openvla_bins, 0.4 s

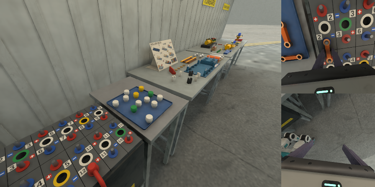R 492 101 315, 0 84 54, 99 -7 11, 128. L -449 296 323, 0 84 54, 68 -40 61, 30. Base. Camera 464, 0 -84 -54

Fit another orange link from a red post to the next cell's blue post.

128 128 128 128 128 128 255 128 121 124 128 128 128 59 128 128 128
